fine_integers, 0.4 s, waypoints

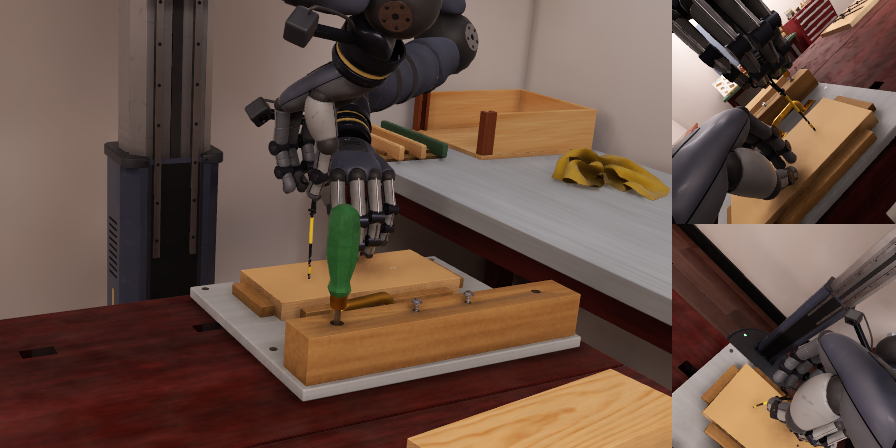R 464 -63 128, 1 0 -100, -98 -20 -1, 18, tips 15 30 124, 21 63 125, 4 63 125, -13 63 122, -28 65 109. L 431 9 38, 36 -13 -92, -87 32 -38, 2, tips 15 -39 124, 21 -56 125, 4 -56 125, -13 -56 121, -28 -58 109. Base. Camera 1334 -536 391, -82 49 -29, 49 87 7
46370,-6253,12775,-24257,19888,-182,1754,1528,3036,12426,2145,6279,12526,429,6300,12512,-1268,6261,12195,-2758,6505,10895,43080,879,3789,-16505,23595,-4672,161,1501,-3904,12436,2140,-5578,12499,392,-5553,12543,-1275,-5600,12135,-2764,-5827,10905,0,0,0

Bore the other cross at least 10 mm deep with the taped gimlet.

46457,-6205,12461,-23975,20106,-218,377,1539,3683,12429,2147,5466,12534,430,5486,12518,-1269,5267,12200,-2760,5840,10896,43012,1029,2979,-16522,23691,-4638,1551,1559,-2566,12730,2098,-5568,12505,396,-5568,12469,-1276,-5596,12138,-2758,-5923,10906,-1,0,1
